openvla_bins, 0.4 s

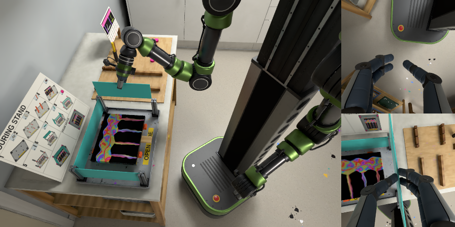R -224 -136 965, -30 41 86, 13 -88 46, 0, tips 0 -7 144, 12 6 146, -12 6 146. L 344 387 1033, -2 60 80, 86 -41 32, 20, tips 0 19 145, 12 -18 146, -12 -18 146. Base. Camera 1748, -2 -58 -82

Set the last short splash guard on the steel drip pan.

130 132 133 133 124 132 0 128 128 128 128 128 128 128 128 128 128 128 128 128 128 128 40 128 128 128 128 128 128 128 128 128 128 128 128
